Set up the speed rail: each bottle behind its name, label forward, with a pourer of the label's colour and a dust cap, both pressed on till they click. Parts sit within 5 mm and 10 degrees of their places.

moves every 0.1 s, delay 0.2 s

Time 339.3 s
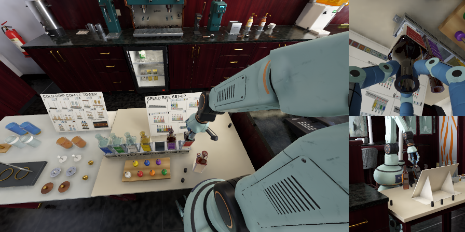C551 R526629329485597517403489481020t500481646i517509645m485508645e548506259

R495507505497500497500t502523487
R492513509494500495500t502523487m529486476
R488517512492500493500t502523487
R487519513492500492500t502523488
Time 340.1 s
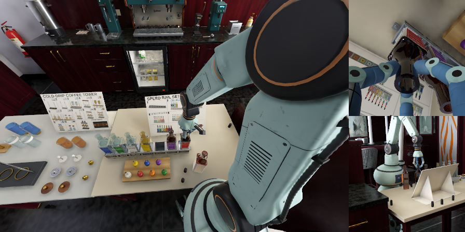C551 R519641336500600502402501481020t500481646i517509645m485508644e540510281

Rt502523487
Rt502523487
Rt502523488i467482475
R500501500t502520490i471484480m525488482
R500500500t501509497i487492494m512494494
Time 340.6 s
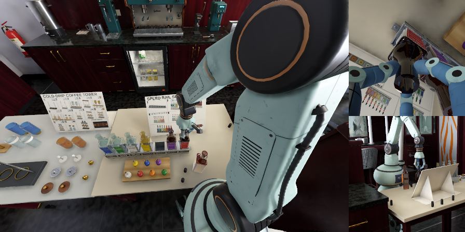C551 R518642337502600500402502481020t500481646i517509645m485508644e538512286

Rt500499500i501500500m499500500
R500499499t500497500i502501500m498501500
R501498499t500496500i503502500m498502500
R501496500i502501500
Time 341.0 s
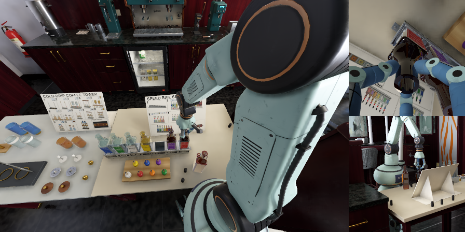C551 R518642337502600500402502481024t500479646i518510645m483508645e538512286

R500492500i501500500
R500487500m501500499
R500483500
R500479500
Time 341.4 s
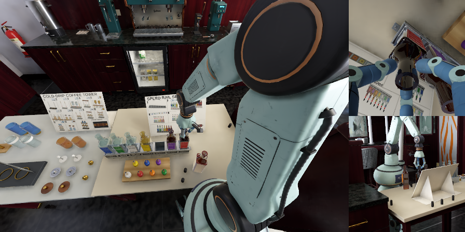C551 R518640337502600500402502482030t500476646i520511645m481510645e538512285

R500476500m502499499
R500478500i501501500m499501500
R500484500t500499500i502502501m497502501
R500491500t500498500m496502502
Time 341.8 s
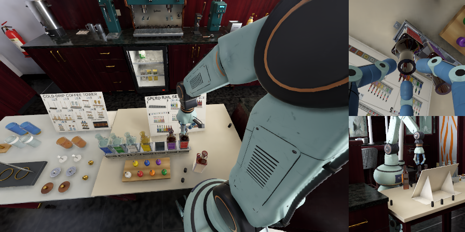C551 R518630337502600500402502482029t500476646i520511645m482510645e541510278

Ri502502501
Rm498501501
hold
Rm499501500
B498502499
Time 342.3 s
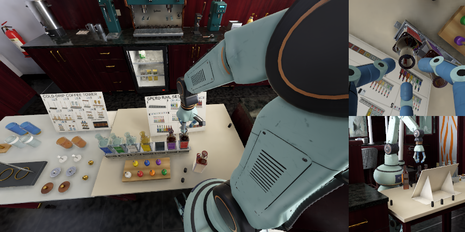C551 R518627337502600500402502482035t500474646i522513646m478512646e542509275

B495506497
B492512495
B489518492
B486522490
B483526488
